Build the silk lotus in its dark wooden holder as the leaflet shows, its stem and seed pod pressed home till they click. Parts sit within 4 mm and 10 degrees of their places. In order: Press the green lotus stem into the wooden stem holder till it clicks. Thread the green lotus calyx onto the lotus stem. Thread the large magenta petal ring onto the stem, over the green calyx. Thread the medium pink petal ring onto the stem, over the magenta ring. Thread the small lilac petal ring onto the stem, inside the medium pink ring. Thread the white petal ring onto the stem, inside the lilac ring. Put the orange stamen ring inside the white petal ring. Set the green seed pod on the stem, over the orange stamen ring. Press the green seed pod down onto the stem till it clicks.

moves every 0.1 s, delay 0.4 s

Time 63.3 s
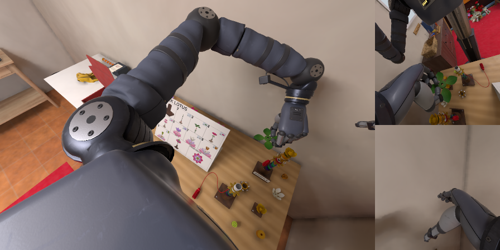C555 R612557296535562570591459490096t515488623i521606624m504606625r487607622l472604602e604590211 L570603309501600493524506597000t518465605i519443608m506456567r490459559l479459554e506536353 E552555

B500500513
B500500522
B500500530
R498500502 L498500502 B500500538
B500500546
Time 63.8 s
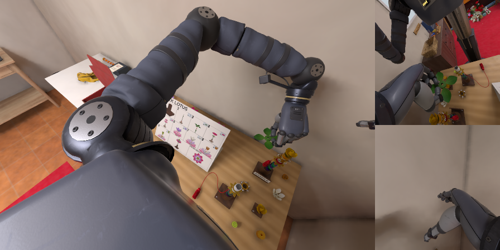C555 R612557296535562570591459490096t515488623i521606624m504606625r487607622l472604602e604589211 L570602309501600493524506597000t518465605i519443608m506456567r490459559l479459554e506536353 E552555

B500500552
B500500558
B500500564
R499499501 L499500500 B500500569
B500500573
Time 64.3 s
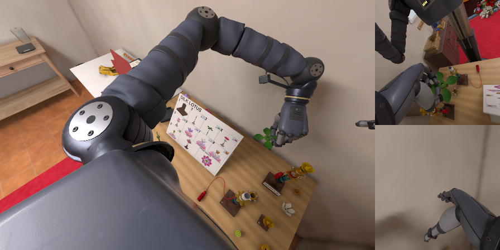C555 R612557296535562570591459490096t515488623i521606624m504606625r487607622l472604602e604589209 L570603309501600493524506597000t518465605i519443608m506456567r490459559l479459554e508536352 E552555

B500500577
B500500579
L499499500 B500500580
B500500580
B500500580
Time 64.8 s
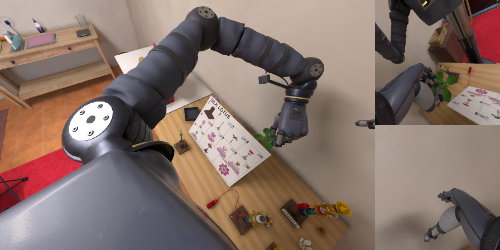C555 R612557296535562570591459490096t515488623i521606624m504606625r487607622l472604602e603589208 L569603309501600493524506597000t518465605i519443608m506456567r490459559l479459554e509536352 E552555

B500500578
Li500503499 B500500575
Lm500500501r499500501l500500501 B500500572
Lt500498500 B500500568
Lr500500501 B500500562
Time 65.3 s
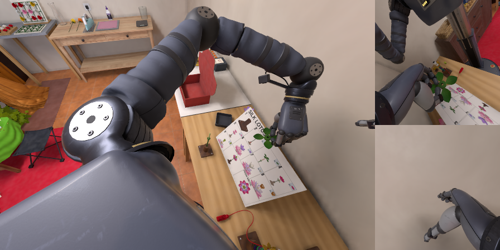C555 R612557296535562570591459490096t515488623i521606624m504606625r487607622l472604602e603589208 L569603309501600493524506597000t518465605i519443608m506456567r490459559l479459554e509536352 E552555

B500500556
B500500549
B500500542
B500500535
R501500498 L501500498 B500500527
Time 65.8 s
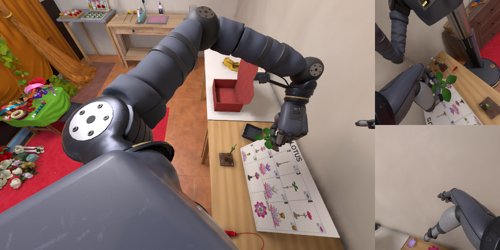C555 R612557296535562570591459490096t515488623i521606624m504606625r487607622l472604602e604589209 L569602309501600493524506597000t517464606i518443608m506457567r490459560l479459555e508536352 E552555

B500500518
R501500498 B500500509
R501500498 B503500502
B514500500
L502500500 B528500499
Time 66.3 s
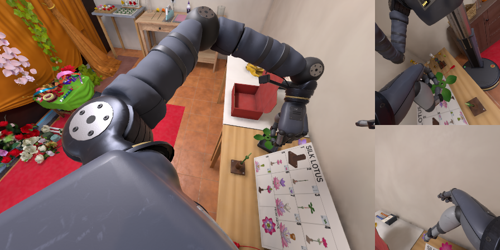C555 R612557296535562570591459490096t515488623i521606624m504606625r487607622l472604602e604589210 L570603309501600493524506597000t517464606i518443608m506457568r490459560l479459555e506536352 E552555

B540500499
B548500500
B552500500
B551500500
B545500500
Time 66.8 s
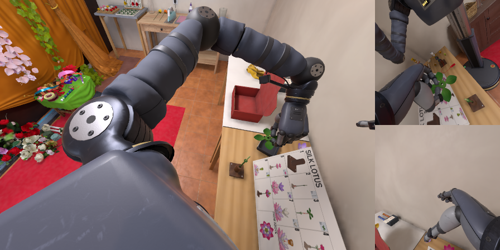C554 R612556296536561571590459490096t515488623i521606624m504606625r487607622l472604602e604590212 L570602309502600494524506597000t517464606i518443608m506457568r490459560l479459555e506536353 E552555

B535500500
L496498497 B522500500
hold
Li501503498
hold
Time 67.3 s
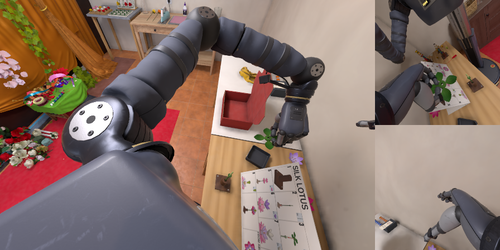C555 R612557296535562570591459490096t515488623i521606624m504606625r487607622l472604602e601589209 L569603309501600493524507597000t517464606i518443608m506457568r490459560l479459555e503536350 E552555

hold
Lt500498499
hold
Li500504498m500500499r500500499l500500499
hold
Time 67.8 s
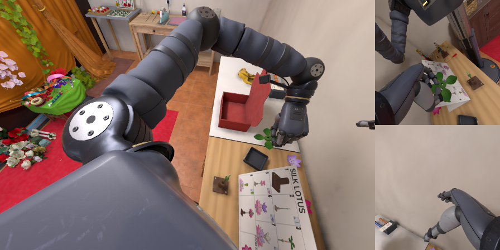C555 R612556296536561570591459490096t515488623i521606624m504606625r487607622l472604602e605590212 L570602309501600493524506597000t517464606i519443608m506457568r490459560l479459555e506536353 E552555

hold
Lt501497499 E497500
E481504
E452510
E418517
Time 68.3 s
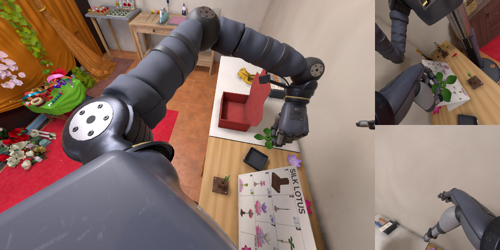C555 R612557296535562570591459490096t515488623i521606624m504606625r487607622l472604602e604589211 L570603309501600493524506597000t517464606i518444608m506457567r490459559l478460554e505536352 E552555

E389523
E373526
E371527
E384524
E410519
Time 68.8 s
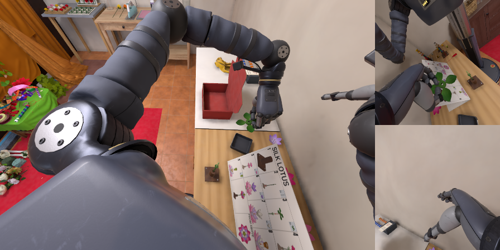C557 R594556321518562577591459511096t515488623i521606624m504606625r487607622l472604602e606589237 L550602324503600494501506600000t518464606i518444608m506457567r490459559l478460554e478535352 E539558

E446511
hold
hold
hold
hold
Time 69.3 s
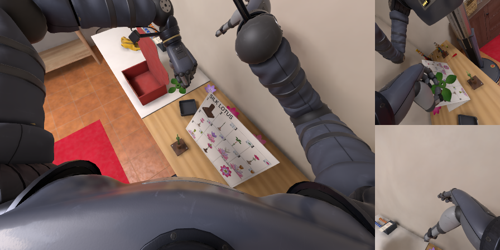C565 R525554364470562573567459562096t515488623i521606624m504606625r487607622l472604602e584587303 L488600341506600496443506582000t518464606i518444608m506457567r490459559l478460554e413534322 E503565

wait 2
L501508495502502500500
L502518490503505500500
L504531483504508500500
L507542476505509501500
L511546474501505503500
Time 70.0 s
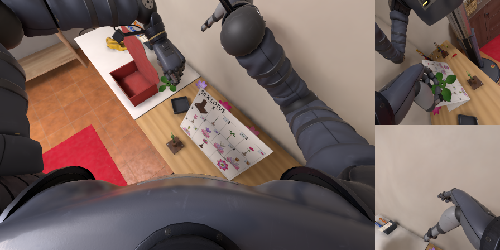C565 R518554366466562571564459565096t515488623i521606624m504606625r487607622l472604602e580587308 L482600341506600497438506578000t518464606i518444608m506457567r490459559l478460554e408533317 E500566

L513546474495500504500
L514546475492496506500
L514544476492494508500
L512536480494494508500
L509526486496496507500
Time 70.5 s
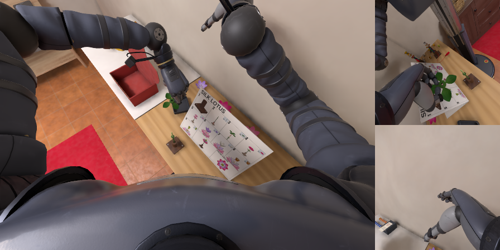C565 R518554366466562571564459565096t515488623i521606624m504606625r487607622l472604602e580587308 L486618331504600502448501585000t518464606i518444608m506457567r490459559l478460554e411540319 E500566

L505513493498498505500
L501504497
hold
hold
L496500497
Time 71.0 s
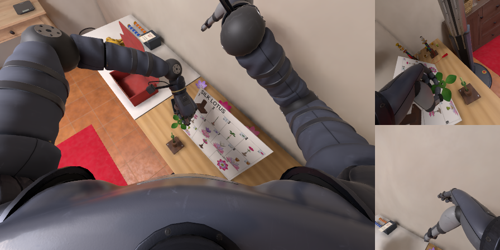C565 R518554366466562571564459565096t515488623i521606624m504606625r487607622l472604602e580587308 L492639319490599489440503580000t518464606i518444608m506457567r490459559l478460554e422553322 E500566

L491500493
L483501487500499499500
L478502483
L480505485
L486507489
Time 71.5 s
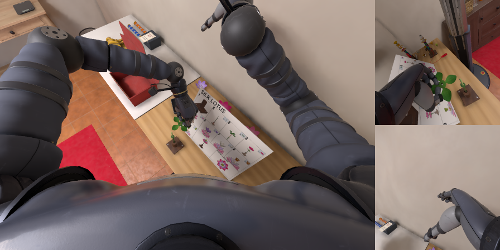C565 R518554366466562571564459565096t515488623i521606624m504606625r487607622l472604602e580587308 L491641318489599488440503580000t518464606i518444608m506457567r490459559l478460554e423553322 E500566

L494508494
L499507499
hold
hold
hold
